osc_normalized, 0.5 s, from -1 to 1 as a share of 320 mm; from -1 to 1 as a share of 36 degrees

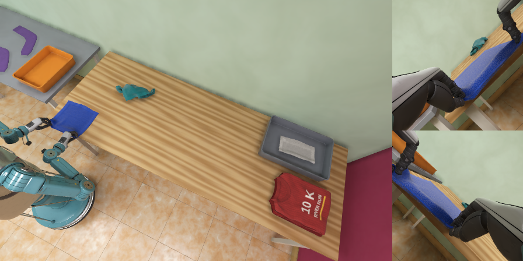R 424 -109 16, 48 8 -88, 87 13 48, 0, tips 15 37 125, 21 47 125, 4 48 124. L 421 102 15, 48 -5 -87, -87 9 -48, 0, tips 11 -38 124, 22 -49 125, 6 -52 126. Base. Camera 232 -999 1296, 43 12 -90, 42 -90 8

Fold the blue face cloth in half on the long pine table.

[0.028, -0.001, 0.051, -0.018, 0.160, -0.003, 1.00, 0.000, 0.000, 0.000, 0.000, 0.000, 0.000, 0.000, 0.000, 0.000, 0.023, 0.000, 0.054, 0.017, 0.153, 0.005, 1.00, 0.000, 0.000, 0.000, 0.000, 0.000, 0.000, 0.000, 0.000, 0.000, 0.000, 0.000, 0.000]
